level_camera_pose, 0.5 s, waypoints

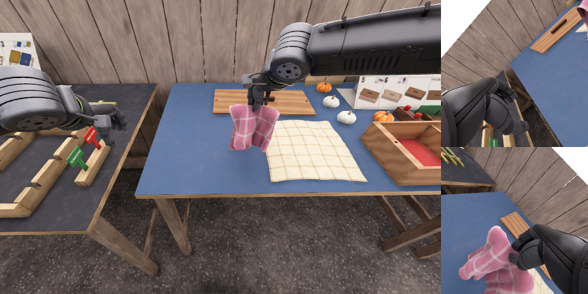R 93 287 425, -1 100 1, -20 -1 98, 0, tips 12 38 102, 17 49 105, 3 50 105, -11 45 102, -23 46 92. L -253 301 330, 0 100 9, 1 9 -100, 46, tips 12 -10 104, 18 -68 106, 3 -68 105, -11 -69 102, -23 -70 92. Base. Head 0 46. Camera 482, 0 72 69, 100 0 0
R523572356499600501480499598000t500500500i500500500m500500500r500500500l500500500 L437575333500600509501509400046t500500500i500500500m500500500r500500500l500500500 B500500500 E500500

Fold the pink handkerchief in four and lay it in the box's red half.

R527571356500600500497500600000t502511496i500491497m500497499
